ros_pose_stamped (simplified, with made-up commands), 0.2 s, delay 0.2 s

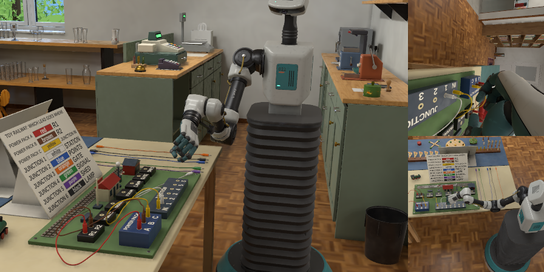R 639 -337 919, 42 -56 -71, 78 62 -3, 11, tips 17 29 106, 18 66 108, 7 44 74, -10 41 65, -21 39 59. Base. Camera 2112 40 1416, -95 -18 -26, -19 98 2
pose: {position: {x: 0.6394, y: -0.3369, z: 0.9191}, orientation: {x: 0.397, y: 0.836, z: -0.178, w: 0.334}}
gripper: {position: 0.0112}
thumb: {thumb_x: 0.0172, thumb_y: 0.0285, thumb_z: 0.1063}
index: {index_x: 0.0176, index_y: 0.0658, index_z: 0.1081}
middle: {middle_x: 0.0066, middle_y: 0.0436, middle_z: 0.0741}
ring: {ring_x: -0.0103, ring_y: 0.0407, ring_z: 0.0655}
little: {little_x: -0.0212, little_y: 0.0392, little_z: 0.0591}
base: {forward: 0.0000, left: 0.0000, turn_left: 0.000}

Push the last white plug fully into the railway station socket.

pose: {position: {x: 0.5928, y: -0.3576, z: 0.9150}, orientation: {x: 0.392, y: 0.892, z: -0.115, w: 0.195}}
gripper: {position: 0.0113}
thumb: {thumb_x: 0.0170, thumb_y: 0.0287, thumb_z: 0.1060}
index: {index_x: 0.0176, index_y: 0.0657, index_z: 0.1081}
middle: {middle_x: 0.0066, middle_y: 0.0436, middle_z: 0.0742}
ring: {ring_x: -0.0104, ring_y: 0.0407, ring_z: 0.0651}
little: {little_x: -0.0207, little_y: 0.0388, little_z: 0.0585}
base: {forward: 0.0001, left: 0.0001, turn_left: 0.000}
